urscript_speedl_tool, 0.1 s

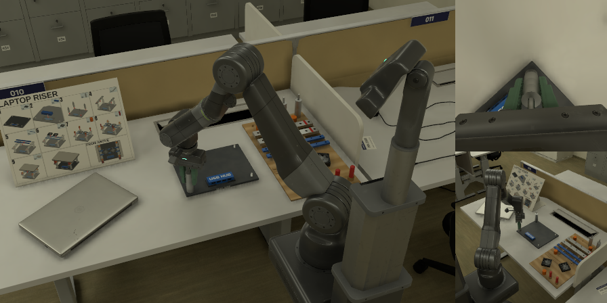R -149 1152 1355, 0 100 0, -95 0 32, 25. Base. Camera 1213, -1 61 79, 100 2 0

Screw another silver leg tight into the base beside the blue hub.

speedl(in_tool([0.000, 0.000, 0.000, -0.01, 0.00, 2.08]), a=5)
rq_move(215)
set_base([0.000, 0.000, 0.00])
